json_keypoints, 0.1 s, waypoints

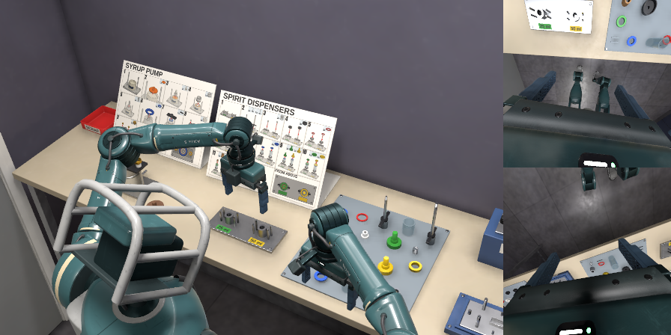R 362 -205 1150, 0 0 -100, 0 100 0, 110. L 465 129 1162, 0 0 -100, 0 -100 0, 110. Base. Camera -330 -697 2175, 55 55 -62, 66 -74 -7
{"right": {"points": [361.6, -205.6, 1269.7, 361.9, -270.3, 1149.5, 361.9, -140.3, 1149.8]}, "left": {"points": [465.1, 129.2, 1282.1, 465.6, 64.4, 1162.0, 465.3, 194.4, 1162.2]}, "base": [0.0, 0.0, 0.000]}

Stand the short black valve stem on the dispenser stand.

{"right": {"points": [363.3, -203.8, 1269.3, 363.4, -268.8, 1149.2, 363.4, -138.8, 1149.3]}, "left": {"points": [466.9, 130.8, 1281.1, 467.1, 65.8, 1161.1, 466.9, 195.8, 1161.1]}, "base": [6.6, 6.0, 0.006]}
